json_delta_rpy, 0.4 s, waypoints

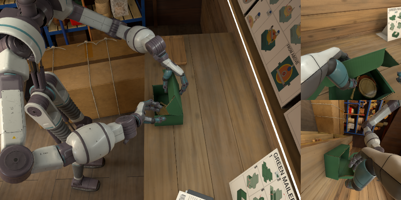R 608 -209 152, 82 34 -46, -37 93 4, 46, tips 21 25 153, 33 91 155, 9 91 154. L 665 -23 129, -12 -44 -89, -99 -4 15, 56, tips 21 -27 154, 34 -101 155, 9 -105 154. Base. Camera 694 -1173 1278, -9 68 -73, 100 7 -5

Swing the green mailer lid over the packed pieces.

{"right": {"position": {"x": 0.1, "y": 0.0, "z": 0.2}, "rotation": {"roll": -0.1, "pitch": 0.4, "yaw": -0.1}, "thumb": {"thumb_x": 0.0, "thumb_y": 0.3, "thumb_z": -0.3}, "index": {"index_x": 0.2, "index_y": 0.3, "index_z": 0.2}}, "left": {"position": {"x": -4.0, "y": -0.3, "z": 0.0}, "rotation": {"roll": 0.0, "pitch": 0.3, "yaw": -0.1}, "grip": 0.87, "thumb": {"thumb_x": 0.0, "thumb_y": 34.1, "thumb_z": -3.1}, "index": {"index_x": 0.0, "index_y": -15.9, "index_z": 0.1}, "middle": {"middle_x": 0.0, "middle_y": -16.5, "middle_z": 0.1}}, "base": {"forward": -0.5, "left": 0.0, "turn_left": 0.0}}
